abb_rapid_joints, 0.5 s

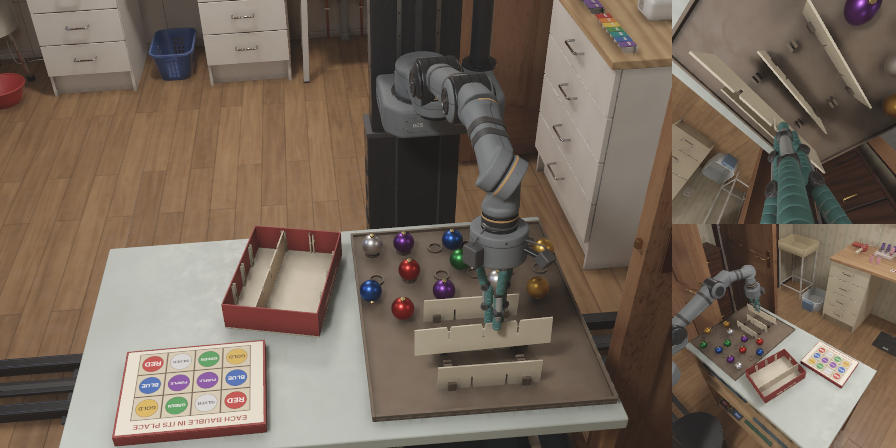R joints -2 0 63 39 -24 82 67, 770 28 126, 16 0 -99, -99 -3 -16, 8. Torso joints 774. Base. Camera 1797 -290 1164, -79 3 -61, 7 100 -4
MoveAbsJ [-2.2,0.0,62.8,39.1,-23.6,81.8,67.4], vmax, fine, tool0;
g_MoveTo 8.2;
Set_torso [774.0];
Set_base [0.0,0.0,0.0];

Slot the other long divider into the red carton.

MoveAbsJ [6.2,0.0,43.5,69.3,-17.5,71.0,43.1], vmax, fine, tool0;
g_MoveTo 7.7;
